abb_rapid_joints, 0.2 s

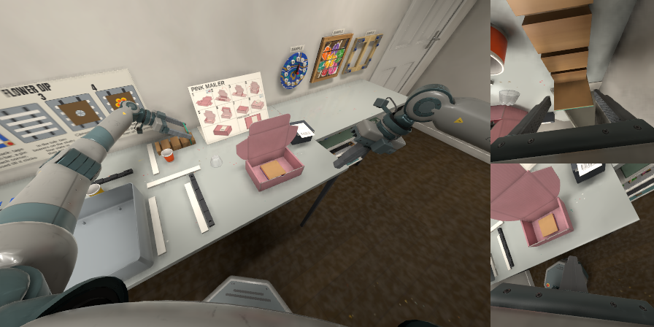R joints 84 63 -78 116 -82 78 -128, 546 -272 988, 9 34 -94, 3 -94 -34, 0. L joints 60 44 -49 48 -72 66 -69, 814 406 876, 43 -63 -64, 82 57 0, 108. Torso joints 691. Base. Camera 134 9 1414, 66 7 -75, 11 -99 0
T_ROB_R: MoveAbsJ [84.1,63.1,-78.1,116.4,-81.7,78.2,-128.4], vmax, fine, tool0;
T_ROB_R: g_MoveTo 0.0;
T_ROB_L: MoveAbsJ [60.5,44.0,-49.3,48.0,-72.3,66.3,-69.0], vmax, fine, tool0;
T_ROB_L: g_MoveTo 108.0;
Set_torso [691.1];
Set_base [0.0,0.0,0.0];

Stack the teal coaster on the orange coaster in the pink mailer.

T_ROB_L: MoveAbsJ [60.6,43.9,-49.3,47.8,-72.3,66.4,-69.0], vmax, fine, tool0;
T_ROB_L: g_MoveTo 83.0;
Set_base [0.1,-0.1,0.0];
